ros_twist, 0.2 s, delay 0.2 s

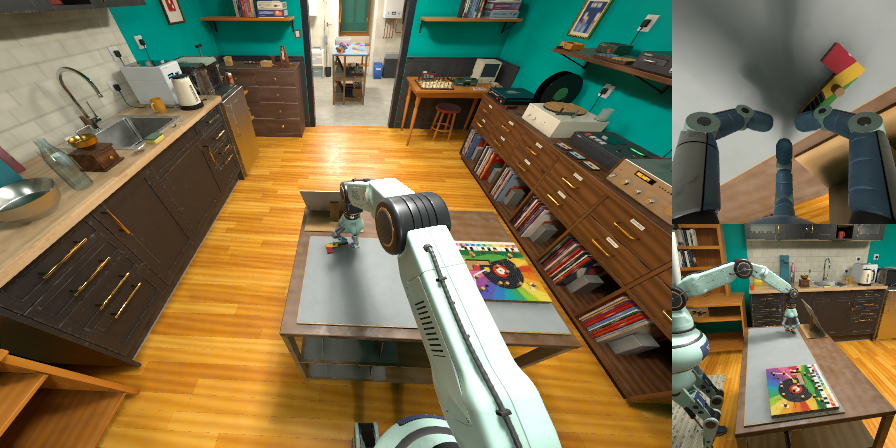R 626 172 867, -1 -1 -100, 94 35 -1, 25, tips 0 -21 133, 18 10 133, -18 10 132. Base. Camera 50 213 1563, 70 2 -72, 3 -100 0

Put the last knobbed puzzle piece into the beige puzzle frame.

twist: {linear: {x: 0.023, y: 0.079, z: -0.057}, angular: {x: -0.01, y: 0.00, z: -0.01}}
gripper: {position: 0.025}
thumb: {thumb_x: 0.000, thumb_y: 0.000, thumb_z: 0.000}
index: {index_x: 0.000, index_y: 0.000, index_z: 0.000}
middle: {middle_x: 0.000, middle_y: 0.000, middle_z: 0.000}
cmd_vel: {linear: {x: 0.000, y: 0.000}, angular: {z: 0.00}}
